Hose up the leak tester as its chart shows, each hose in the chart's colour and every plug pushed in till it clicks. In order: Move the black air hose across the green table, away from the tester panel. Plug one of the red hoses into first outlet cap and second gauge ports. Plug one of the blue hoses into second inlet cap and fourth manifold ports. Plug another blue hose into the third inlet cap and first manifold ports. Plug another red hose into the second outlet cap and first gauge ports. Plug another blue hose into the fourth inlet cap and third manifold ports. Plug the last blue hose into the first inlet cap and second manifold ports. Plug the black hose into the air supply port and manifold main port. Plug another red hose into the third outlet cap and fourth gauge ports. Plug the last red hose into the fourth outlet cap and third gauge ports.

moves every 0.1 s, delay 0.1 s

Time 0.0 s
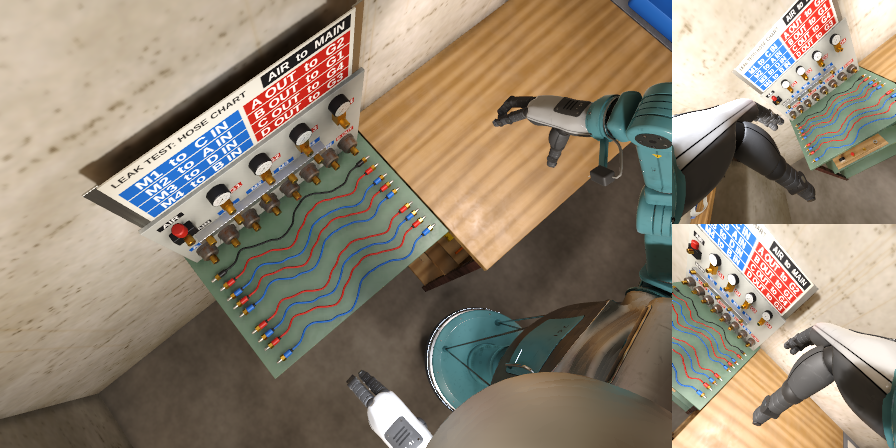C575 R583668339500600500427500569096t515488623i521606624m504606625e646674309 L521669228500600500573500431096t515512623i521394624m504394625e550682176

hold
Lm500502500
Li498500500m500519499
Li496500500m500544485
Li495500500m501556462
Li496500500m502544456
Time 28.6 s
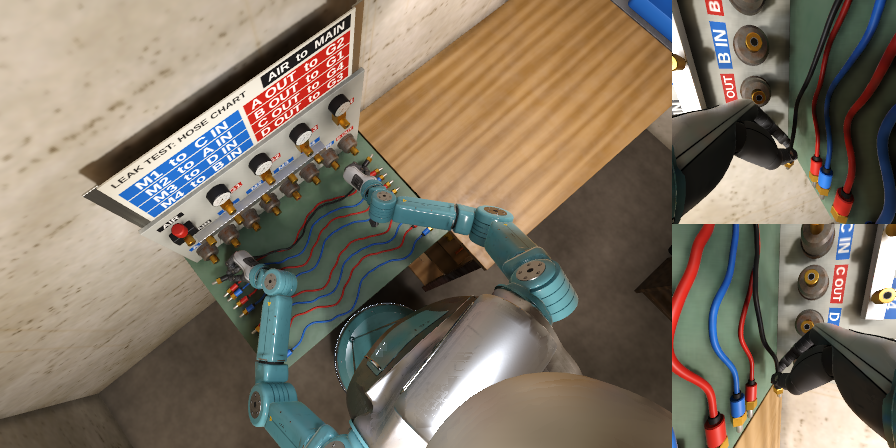C575 R518798376528571565410495544000t514537624i516555625m507545563e598757321 L424799293436571469545502411000t515463624i516445626m506456564e465757214

R500500500 L501499500
R502497498 L502497498
R505494495500501500500 L504494495
R508490490 L508490490
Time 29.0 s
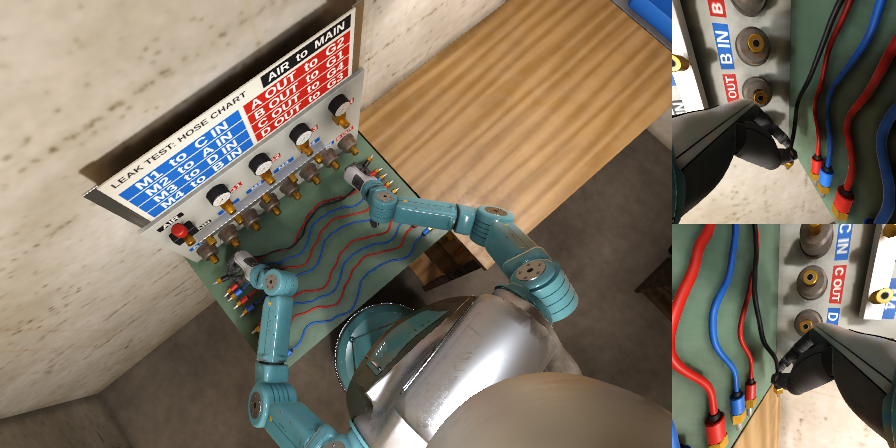C575 R519798376528571565410495544000t514537624i516555625m507545563e598757321 L425798293436571469545502411000t515463624i516445626m506455563e465757213

R511487486500503500500 L512487486500498500500
R516485480500506499500 L516486481500495500500
R520486475500509498500 L520486478499492501500
R522491471500512498500t502511497i502490497 L523490475499490501500t502487496i503515495e507506493
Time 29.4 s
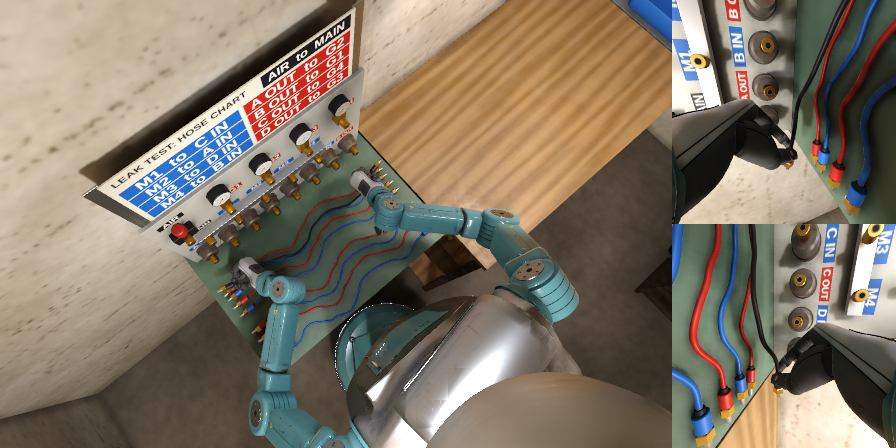C575 R524792369532570563413495549000t514537624i516555625m507545563e602758320 L431792286438571467549502413000t515463624i516445626m506455563e465759209

R523497469500513498500t502514496i502488496 L524496474499489500500t502485495i503517494e509507493
R522504471500512498500t502516495i502486495 L522504475500490500500t502483494i504519492e511508492
R520511474500510498500t503518494i503483493 L521511477500491501500t502480493i503521491
R517518479500506499500t503516494i503485494 L518517480499494501500t501482494i501519492
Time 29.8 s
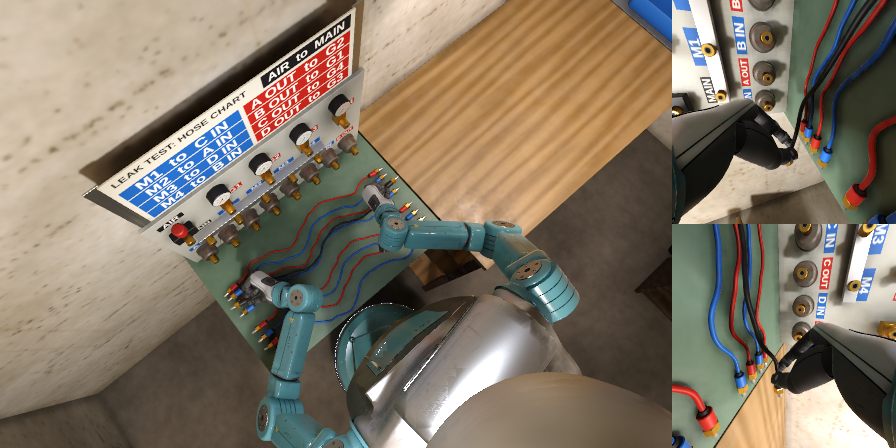C575 R535792356544570557423497563000t514537624i516555625m507545562e605761314 L441792275443570458561502421000t516463624i522447626m506455563e469762205

R513522483500503499500t502510497i502490497 L514521484t500489497i494509496
R509522488 L509522489t502491498i498509497
R506521492e506501495 L506521492t505490497i502511496
R504517495t501511496 L504517496t504489497i502513496
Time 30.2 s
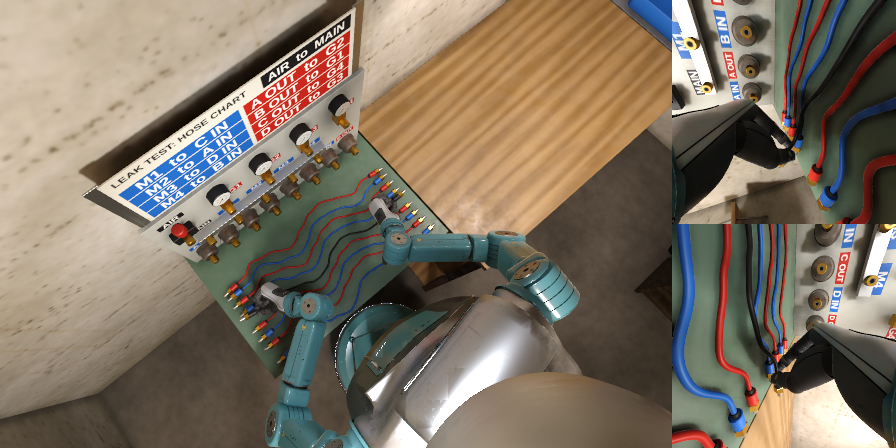C575 R540800349547569555425498567000t515537624i517555626m507545562e608764308 L446800269444570455564502423000t511462624i516446626m506455563e474765201

R502512498 L502513499
R500508500 L500508500
R500506500 L500505499t504487496i502513495
L500503500
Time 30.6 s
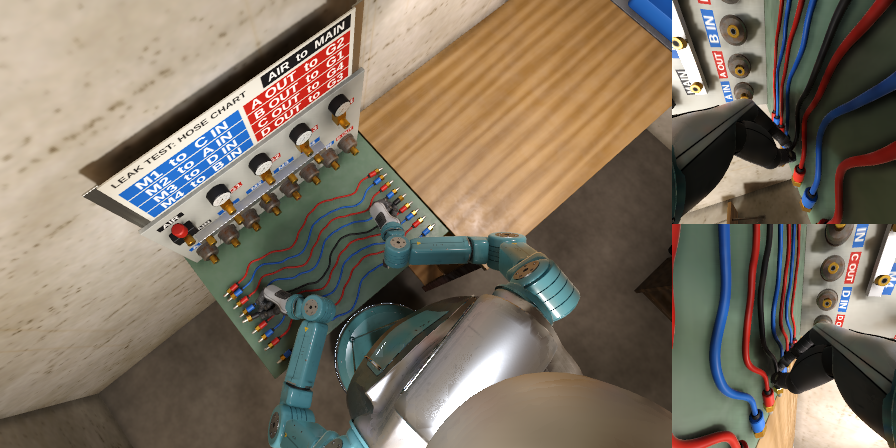C575 R541805349547569555425498567000t515537624i517555626m507545562e609764307 L447805268444570455564502423000t512464625i516447626m506455563e475765200

L500501500
R500501500499500500500
Rt502512496i501489495
Rt502515495i502486494
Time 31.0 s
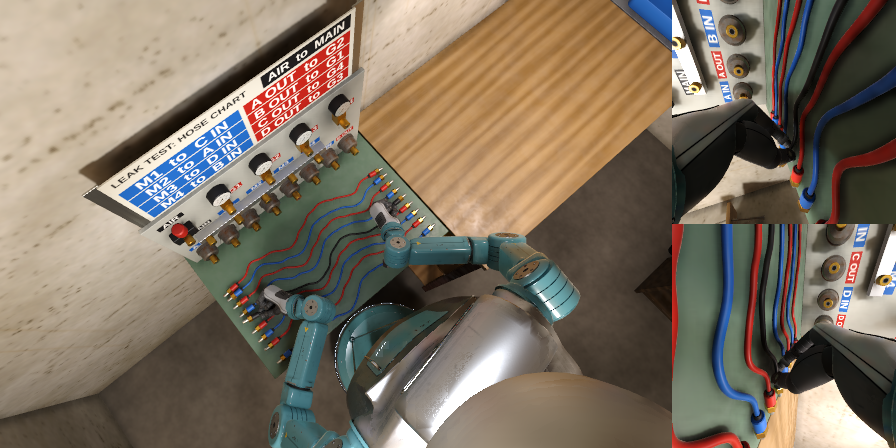C575 R541806349547569554425498567000t515537624i517555626m507545562e609764307 L447805268444570455564502423000t512463624i516446626m506455563e475765200

hold
Rt502510497i502491496m500500502 Lt504492497i501508497m500500502
Rt501500499i500500499m500499507 Lt504500499i500498499m500501507
Rt501494500i499507500m500500507 Lt503506500i499492499m500501507
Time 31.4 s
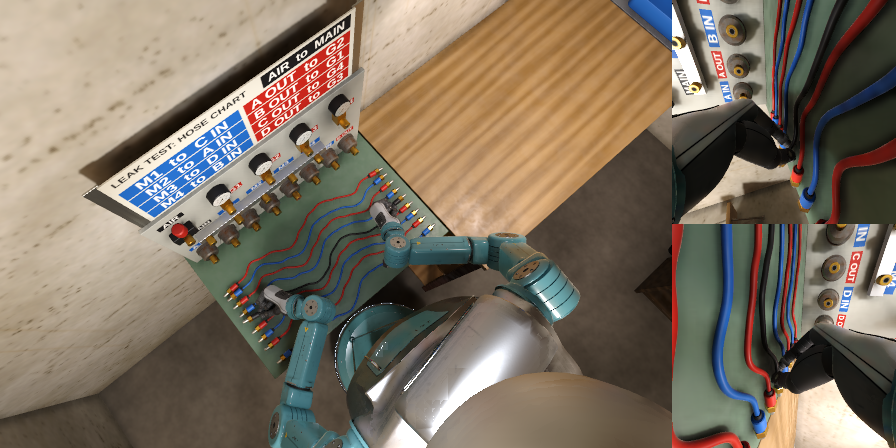C575 R541806349547569554425498567000t515538624i517556625m507545563e609764307 L447805268444570455564502423000t512463624i516446626m506455564e475765200

Rt500493500i498507500m500499509 Lt503506500i499491499
Rt500493500i498507500 Lt501506500i499491499m500500502
Rt500497500i498506500 Lt501503500i500496500m500500502
Ri500502500m500500502 Lt500501500m500500502
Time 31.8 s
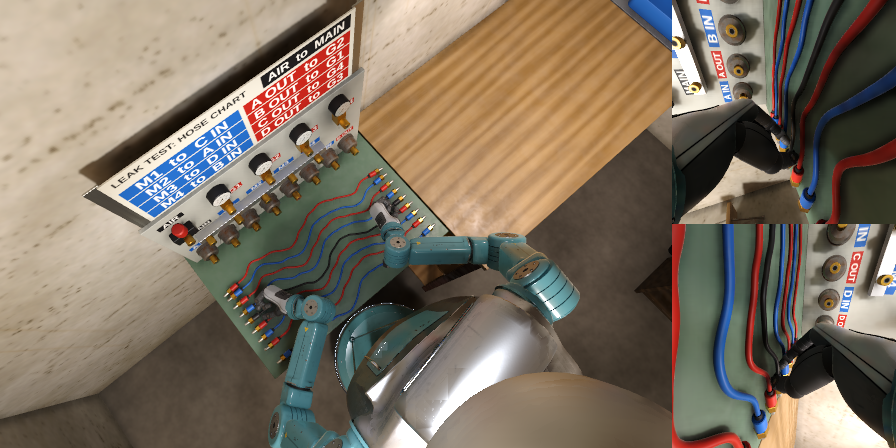C575 R541806349547569554425499567007t515531624i515563625m507544573e609764307 L447805268444570455564502423007t515469624i515437625m507456570e475765200

Ri500500501 Lm500500502
Ri500498500 Lm500500502
Rt500500501 Lm500500502
hold
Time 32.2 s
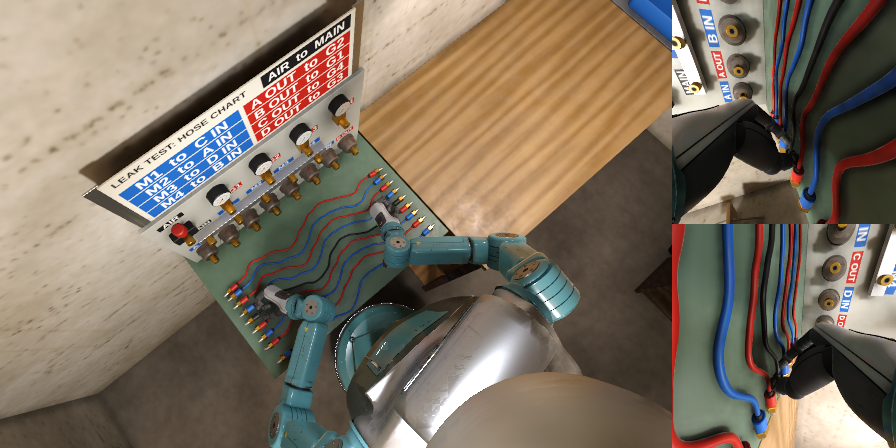C575 R541806349547569554425499567008t515530624i515563626m507544574e609764307 L447805268444570455564502423008t515470624i516437625m507456573e475765200

R500499500t501501501
R500496500 L500496500
R500491501 L500491500
R498485503500501501500 L498485502
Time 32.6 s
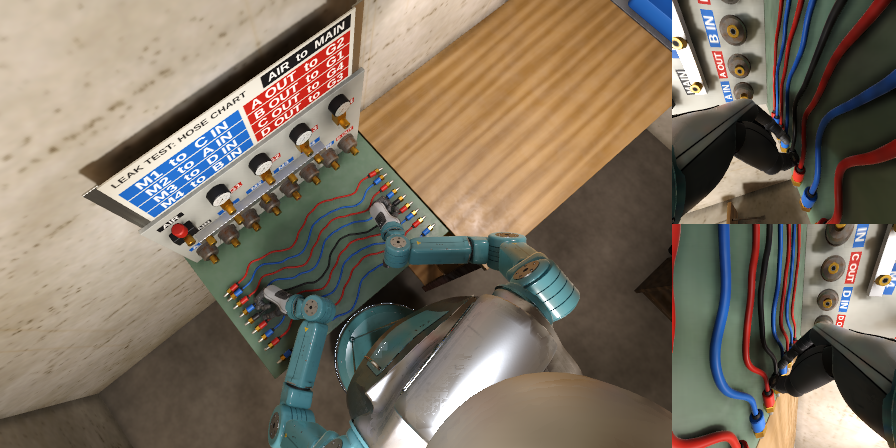C575 R541805349547570554425499567007t515531625i515562625m507544574e609764307 L447804268444570455564502423008t515470624i516437625m507456574e475765200

R496481506500502500500t500500499 L495481505500499500500
R489480514500504500500 L489481512500498500500
R483483523500507500500 L483483520501497500500e491493522
R476488533500510500500 L475488527500496499500
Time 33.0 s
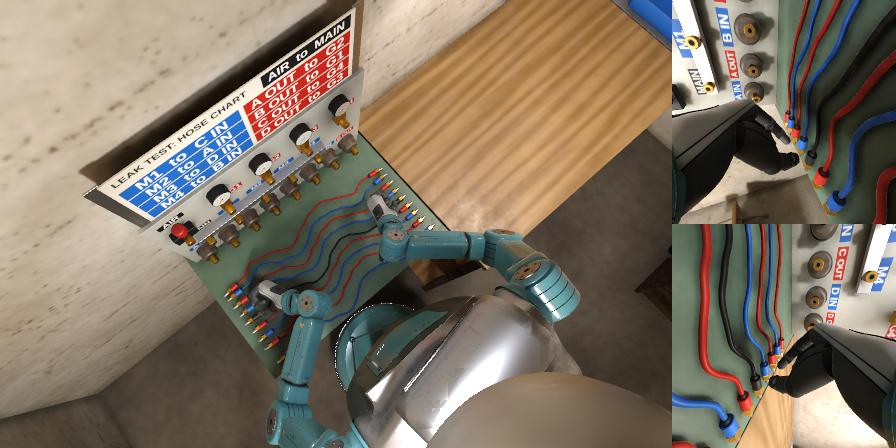C575 R538797353549570552428498570007t516531624i515562625m507544574e606764309 L444797271445570454565502424008t515470624i516437625m507456574e474764202

R472493539500511501500 L471493532500496499500
R472499539500511501500 L472500532501496500500
R476505534500510501500 L475505528501497500500
R482510524500507501500 L482510520500498500500
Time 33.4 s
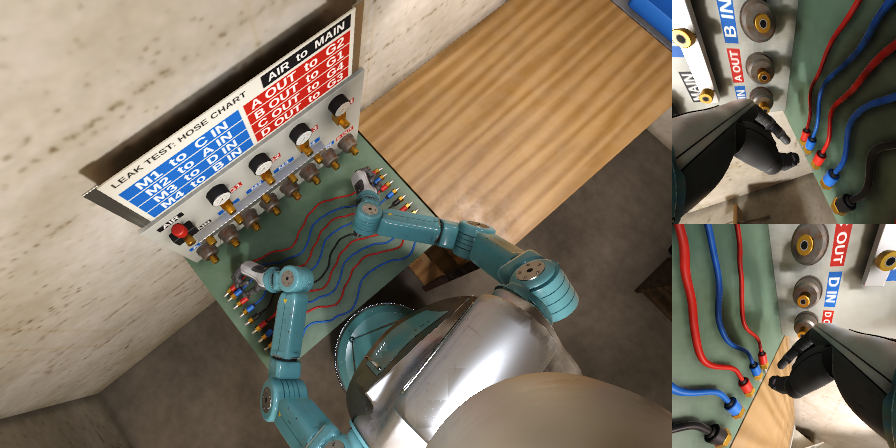C575 R527795368557570543441498581007t516531624i515562625m507544574e588761313 L432795284448570451570502429008t515470624i516437625m507456574e471760216

R489512516500504501500 L488513513500498500500
R495512508 L495512506501499500500
R498510502500500500500 L498509502
R500506500 L500506500
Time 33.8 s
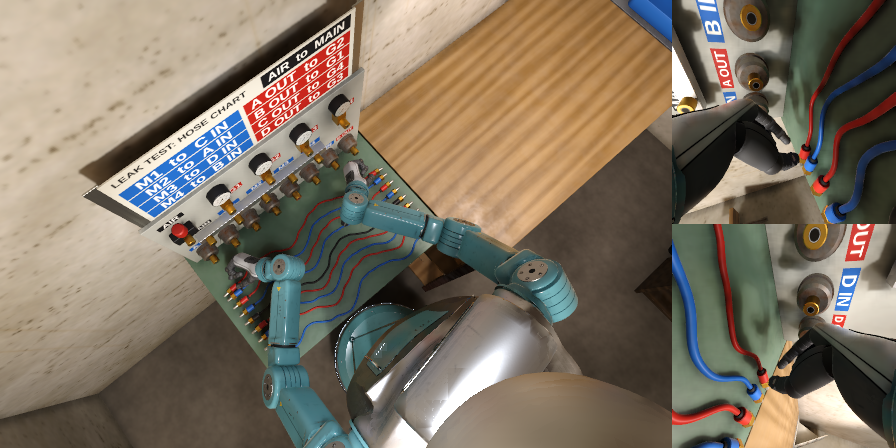C575 R522800374559571539446498584007t516531624i515562625m507544574e577758314 L427800289450571450572502431008t515470624i516437625m507456574e472758223

hold
hold
R500500500
hold
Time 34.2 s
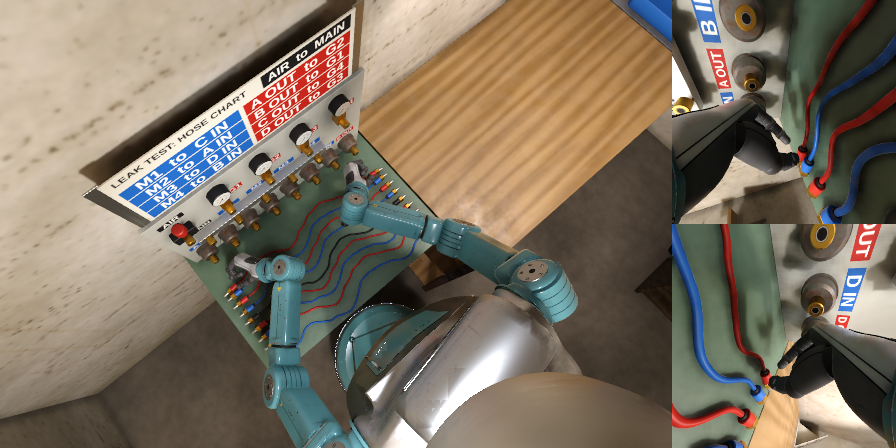C575 R522801374559571540445498584007t516531624i515562625m507544574e577759314 L427801289450571450572502430008t515470624i516437625m507456574e472758223

R501503498 L501503499
R501506497 L502506498
R501510498 L502510498
R500513499t499502500i500498500e499499501 L501513500t500498500i499501500
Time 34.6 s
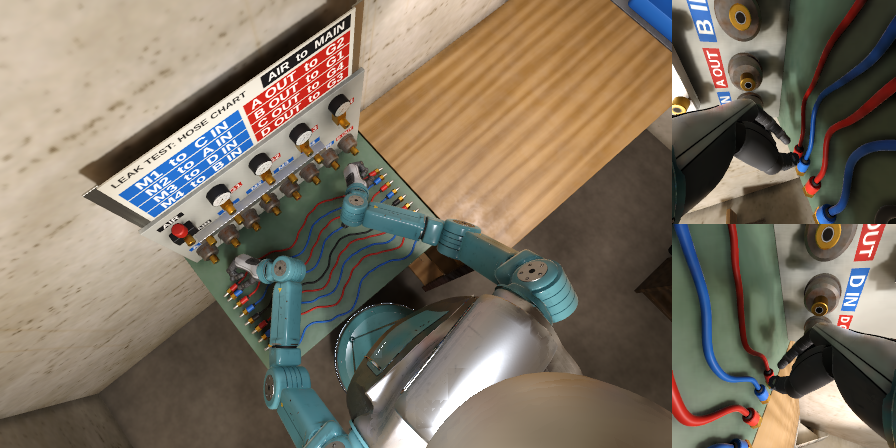C575 R523802373559571540445498584007t516531624i515562625m507544574e577759313 L428802288450571450572502430008t515470624i516437625m507456574e472759223

R500511500t499504500i500496500e499499501 L500511501t500496500i500503500
R500506501 L500506500t500496500
R500503500t500504500i500496500 Lt500496500i500504500
Rt501499500i501495500 Lt501496500i500504500
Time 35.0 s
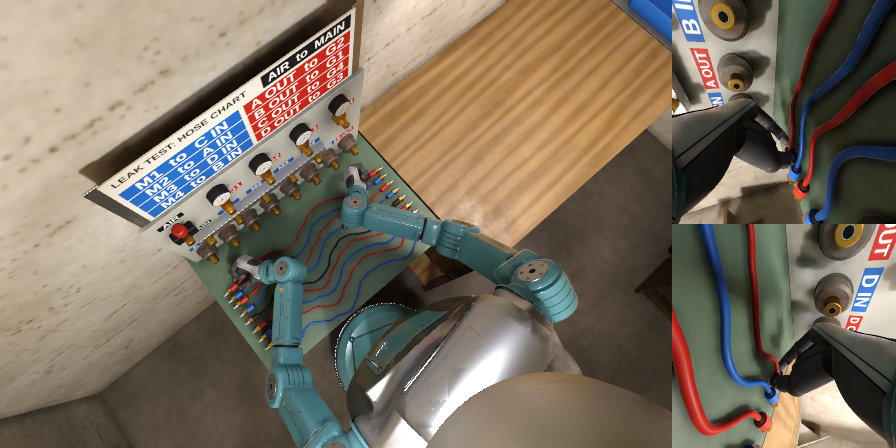C575 R523806373559570540445498584003t514534624i516560626m507544574e577759313 L428806288450571450572502430004t514467624i516439625m507456574e473759223

Ri501494500 L500502500t501496500
Ri501493500 Lt501495500i501505500
Ri501492499 Lt501495500i501505500
Rt500505499i501492497 Lt501500500i501503500
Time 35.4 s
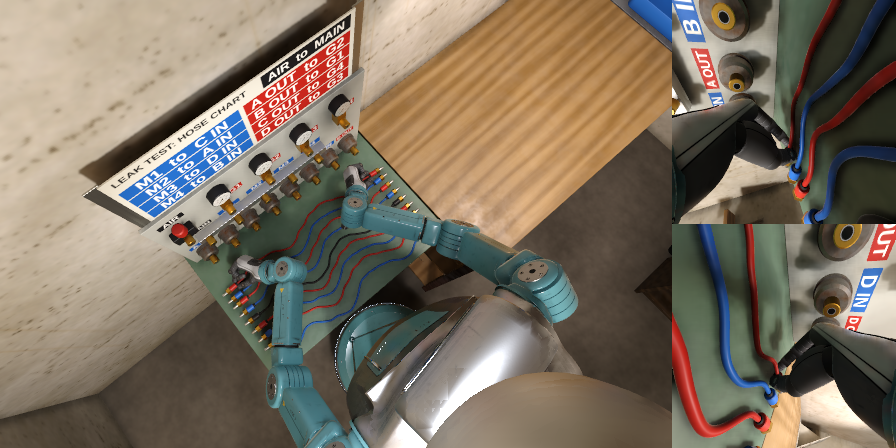C575 R522806373558570540445498584002t515533624i516557627m507544574e577759313 L428806288449570450572502430000t514463625i516441626m507456574e473759223

Rt502514496i503484494m500500497 Lt502492497i502509496m500500499
R501502499t502522492i504479490 L500502499t502484494i503517493m500500497
R501498499t502522492i504477490m500500497 L500498499t503478491i504522490
R501493499m500500497 L500492499t503478491i504523490m500500497
